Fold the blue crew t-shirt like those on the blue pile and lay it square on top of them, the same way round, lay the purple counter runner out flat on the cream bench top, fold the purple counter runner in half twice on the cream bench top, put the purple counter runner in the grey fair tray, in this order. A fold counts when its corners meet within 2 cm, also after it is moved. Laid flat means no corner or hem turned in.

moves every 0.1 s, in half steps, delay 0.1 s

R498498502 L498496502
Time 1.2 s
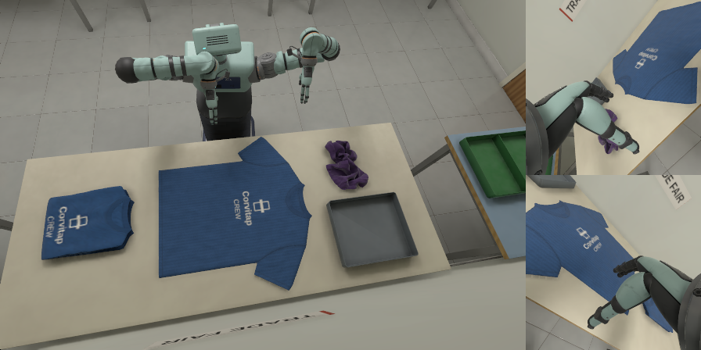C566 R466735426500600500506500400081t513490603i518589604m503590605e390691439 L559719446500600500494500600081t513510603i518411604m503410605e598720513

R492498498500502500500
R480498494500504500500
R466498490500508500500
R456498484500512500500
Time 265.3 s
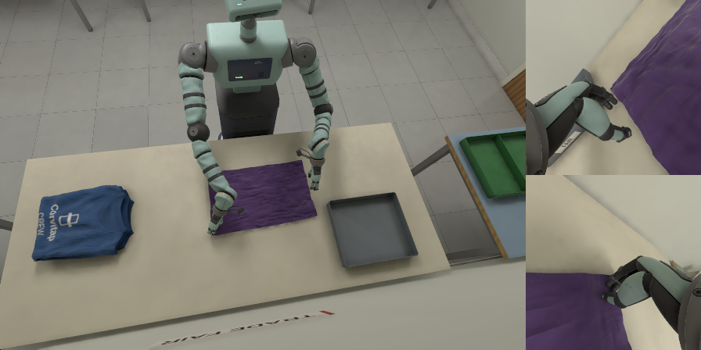C566 R469796313497600495444495417008t512529604i518549605m503550605e451732400 L577781366500600500485500599047t512491604i518431606m503431606e596762456

R496504506t501506499i500496499m500498499
R496506504t501510497i500494498m500496498
hold
Rt500503499i500498499m500498500
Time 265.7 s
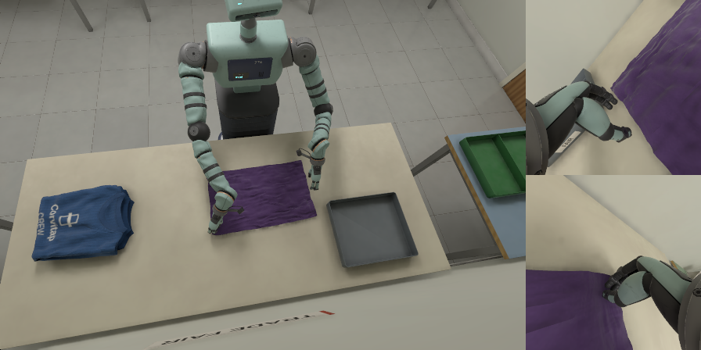C566 R469796313497600495444495417000t513535602i518545604m503547604e452732400 L578781366500600500485500599047t512491604i518431606m503431606e596762456

Rt500499501i500501501m500500501
Rt500498501
Rt500497501m500501501
Ri500502501
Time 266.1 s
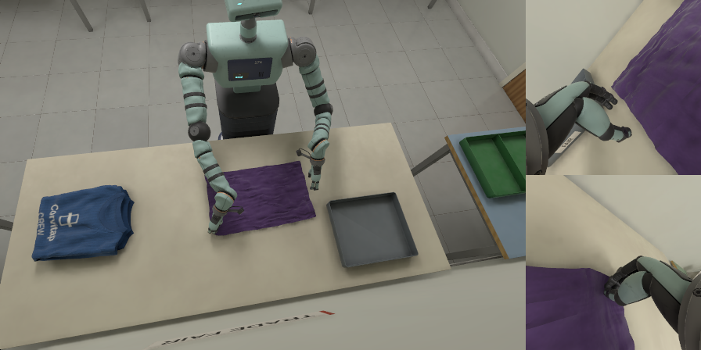C566 R469796313497600495444494417000t513535603i518545604m503546604e452732400 L577781366500600500485500599047t512491604i518431606m503431606e596762456

Rt500497501
R498502506498500502500t500497501m500501501
R498502506494500504500t500495502i500504501m500502501
R498500506490500506500t500494502i500505501m500504501
R498498506490500508500t500493502i500505501m500504501
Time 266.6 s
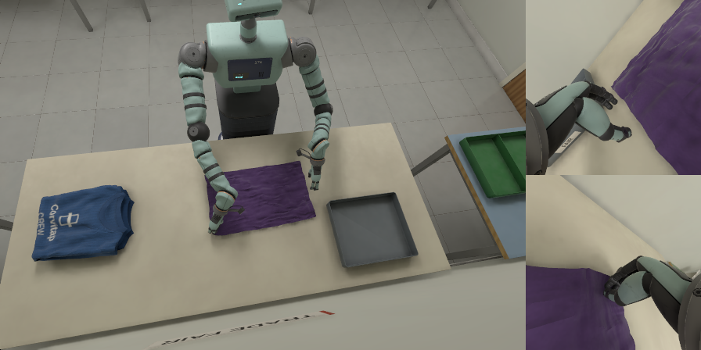C566 R469796313494599491444489418001t513534603i518548605m503548605e450734400 L577781366500600500485500599047t512491604i518431606m503431606e596762456

R498500504492500506500t499491502i500504501m500505501
R496500502t499490501i500503500m500503500
R494500502t499488502i500503500m500503500
R494500500t499488502
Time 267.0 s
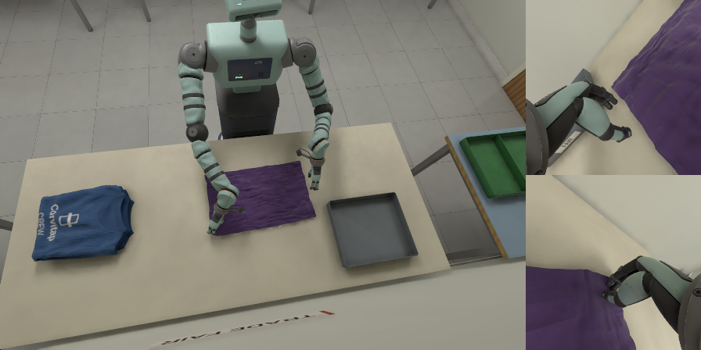C566 R468796313491599487445485418010t513529603i518552605m503552605e449734401 L577781366500600500485500599047t512491604i518431606m503431606e596762456

R496502500t499488501i500503500m500503500
R496502500t499488501
R496502500t499487501i500503500m500503500
R494502500t499488501
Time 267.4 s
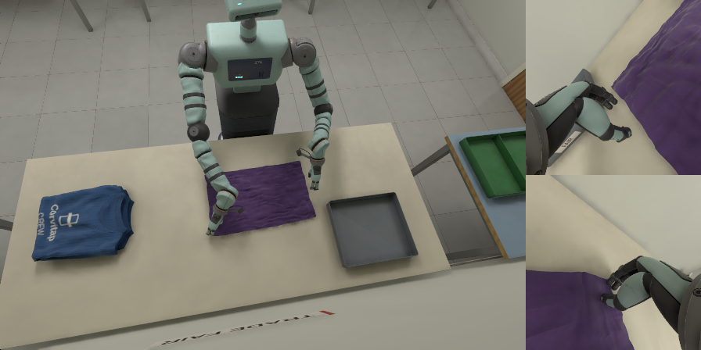C566 R468796312492599487444485418018t513524604i518555605m503555605e451733400 L577781366500600500485500599047t512491604i518431606m503431606e596762456

hold
R496504504
R498504504
Rt500500501i500497499m500498499
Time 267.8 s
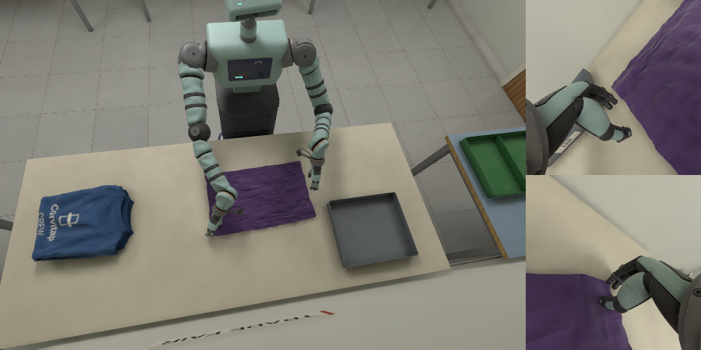C566 R467796311492599487444485418024t512520604i518556605m503557605e452733400 L577781366500600500485500599047t512491604i518431606m503431606e596762456

R498504506502500500500t501507499i500493498m500497499
R496506504508500496500t502513497i500490497m500495498
R496506502512500492500t502513497
R496502504510500492500t501507499m500497500
